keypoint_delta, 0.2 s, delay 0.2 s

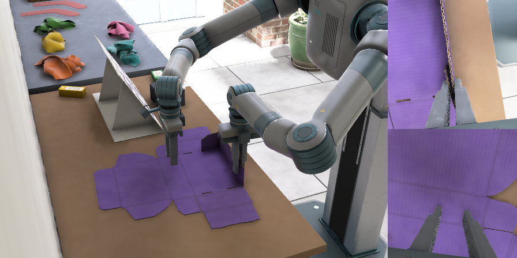R -84 911 1309, 0 100 1, -29 -1 96, 40. L 132 909 1241, 0 100 0, 96 0 28, 9. Base. Camera 959, -1 52 85, 100 1 0

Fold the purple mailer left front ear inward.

R500539501500500499499501499 L499499499519500506482500495 B500500500
